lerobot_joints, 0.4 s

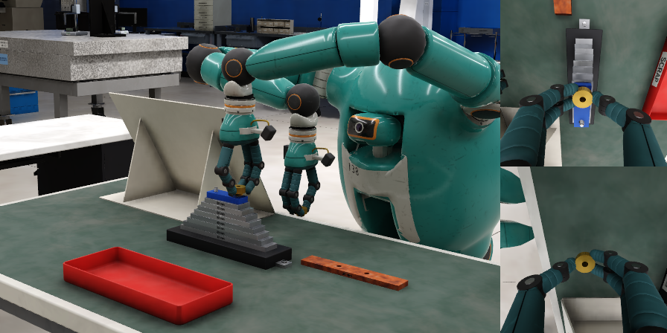R joints 106 45 -84 127 -90 78 -86, 322 -37 53, 0 0 -100, 98 18 0, 17, tips 0 -17 144, 12 17 146, -12 17 146. L joints 125 35 -99 75 -64 76 70, 529 2 137, 1 -1 -100, 99 15 0, 17, tips 0 18 144, 12 -15 145, -12 -17 146. Torso joints 449. Base. Camera 1454 1155 499, -62 -75 -21, -77 64 1
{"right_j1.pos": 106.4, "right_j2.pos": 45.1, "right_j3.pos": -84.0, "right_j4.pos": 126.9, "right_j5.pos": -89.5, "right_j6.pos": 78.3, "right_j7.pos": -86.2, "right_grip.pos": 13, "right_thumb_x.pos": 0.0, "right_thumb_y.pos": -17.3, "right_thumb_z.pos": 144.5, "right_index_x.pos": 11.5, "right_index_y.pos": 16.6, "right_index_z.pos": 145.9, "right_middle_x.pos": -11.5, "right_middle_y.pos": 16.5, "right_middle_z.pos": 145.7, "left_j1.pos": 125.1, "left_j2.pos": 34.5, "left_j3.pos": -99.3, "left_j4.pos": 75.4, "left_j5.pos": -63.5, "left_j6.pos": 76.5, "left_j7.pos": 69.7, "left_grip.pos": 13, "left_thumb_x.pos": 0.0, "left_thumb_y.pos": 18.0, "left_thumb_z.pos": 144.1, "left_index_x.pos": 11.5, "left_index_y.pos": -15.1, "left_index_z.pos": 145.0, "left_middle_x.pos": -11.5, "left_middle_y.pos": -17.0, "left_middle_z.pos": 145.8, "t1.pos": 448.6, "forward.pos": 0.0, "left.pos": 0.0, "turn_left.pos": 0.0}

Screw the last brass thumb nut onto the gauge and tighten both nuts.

{"right_j1.pos": 106.5, "right_j2.pos": 45.2, "right_j3.pos": -83.8, "right_j4.pos": 126.8, "right_j5.pos": -89.2, "right_j6.pos": 78.4, "right_j7.pos": -86.5, "right_grip.pos": 2, "right_thumb_x.pos": 0.0, "right_thumb_y.pos": -5.9, "right_thumb_z.pos": 140.5, "right_index_x.pos": 11.5, "right_index_y.pos": 7.1, "right_index_z.pos": 143.0, "right_middle_x.pos": -11.5, "right_middle_y.pos": 7.5, "right_middle_z.pos": 142.7, "left_j1.pos": 121.0, "left_j2.pos": 34.2, "left_j3.pos": -92.2, "left_j4.pos": 74.7, "left_j5.pos": -69.3, "left_j6.pos": 81.0, "left_j7.pos": 15.9, "left_grip.pos": 2, "left_thumb_x.pos": 0.0, "left_thumb_y.pos": -0.4, "left_thumb_z.pos": 136.3, "left_index_x.pos": 11.5, "left_index_y.pos": -2.7, "left_index_z.pos": 140.6, "left_middle_x.pos": -11.5, "left_middle_y.pos": -0.5, "left_middle_z.pos": 139.3, "t1.pos": 448.5, "forward.pos": -0.1, "left.pos": -0.1, "turn_left.pos": 0.0}
